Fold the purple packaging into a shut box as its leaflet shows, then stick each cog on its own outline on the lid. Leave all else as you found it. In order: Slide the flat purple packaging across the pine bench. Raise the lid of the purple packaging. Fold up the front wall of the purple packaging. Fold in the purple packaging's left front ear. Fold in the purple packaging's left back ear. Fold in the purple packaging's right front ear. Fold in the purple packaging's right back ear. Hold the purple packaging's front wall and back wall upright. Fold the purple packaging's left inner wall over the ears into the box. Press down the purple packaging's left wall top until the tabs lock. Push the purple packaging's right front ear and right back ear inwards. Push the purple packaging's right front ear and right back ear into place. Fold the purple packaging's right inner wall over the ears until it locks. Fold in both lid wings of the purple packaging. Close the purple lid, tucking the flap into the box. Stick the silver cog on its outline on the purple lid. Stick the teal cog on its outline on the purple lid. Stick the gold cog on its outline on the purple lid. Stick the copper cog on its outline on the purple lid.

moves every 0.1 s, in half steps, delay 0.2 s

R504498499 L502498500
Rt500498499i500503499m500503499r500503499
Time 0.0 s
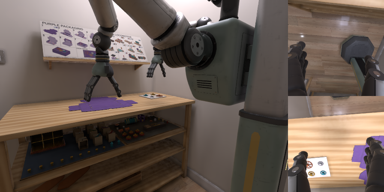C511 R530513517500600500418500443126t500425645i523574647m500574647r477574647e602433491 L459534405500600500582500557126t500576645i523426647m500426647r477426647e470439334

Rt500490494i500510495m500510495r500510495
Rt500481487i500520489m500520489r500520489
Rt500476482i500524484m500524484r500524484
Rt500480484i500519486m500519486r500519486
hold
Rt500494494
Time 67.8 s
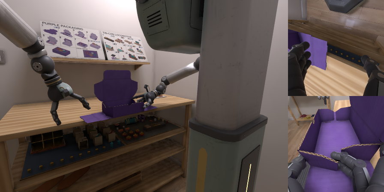C511 R493563478426538445440498580050t500428639i523592637m500496637r477493635e600494478 L421556402530591528433541438115t500568645i523435647m500435647r477434647e403451320

L497564492512498488500
L499564496512500488500
L498548498509500491500
L500522498
hold
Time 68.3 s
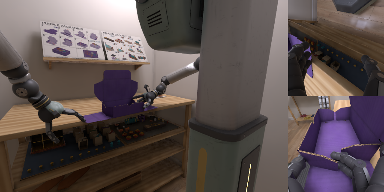C511 R493563478426538445440498580051t500427638i523592637m500496637r477493635e600493478 L419573399541583538440556444115t500568645i523435647m500435647r477434647e404457319

L502498500
hold
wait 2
L502498502
hold
hold
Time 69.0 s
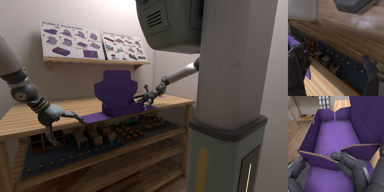C511 R493563478426538445440498580051t500427638i523592637m500496637r477493635e600493478 L419574399542582539440557444115t500568645i523435647m500435647r477434647e404459320

hold
L511520494504494497500
L523540489505488495500
L526546486503486495500e504520501
L527542492504488497500e503518506
L525526509504494497500
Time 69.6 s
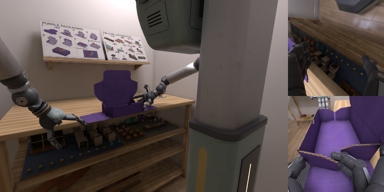C511 R493563478426538445440498580051t500427638i523592637m500496637r477493635e600494478 L421579398542580542444559443115t500568645i523435647m500435647r477434647e404461320

L521512523
L519502532500504500500
L518494530502506500500
L514478524504506497500
L512466516505504495500
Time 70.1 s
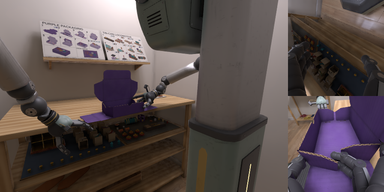C511 R493563478426538445440498580051t500427638i523592637m500496637r477493635e600494478 L428585401542579546447562442115t500568645i523435647m500435647r477434647e404466324

L516468516509504493500
L525478523509504491500
L532496528507504493500r500499500
L537510531505506495500
L535516531
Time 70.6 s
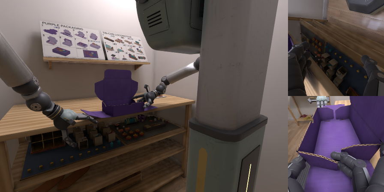C511 R494563478426537444440498580051t500427638i523592637m500496637r477493636e600494478 L432578407547574548448568448115t500568645i523435647m500435647r477435647e404465324

L530514528502504498500
L521496519500504500500
L512476512498504502500m500499499
Rr500505502 L509462509e492474501
Rr500508503 L511456507498500502500m500498499e493472493
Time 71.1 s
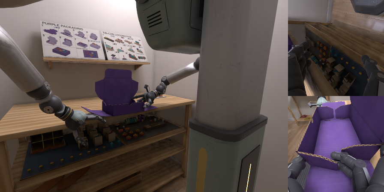C511 R494562478426537444439498580051t500427638i523593636m500496637r477493636e600494478 L441581414552571548448571452115t500568645i523435647m500435647r477434647e404470330

Rr500510504 L513456504
Rr500510505 L514462502500498500500m500497499
Rr500508506 L508476501m500496499r500499499
Rr500505505
Lm500495499
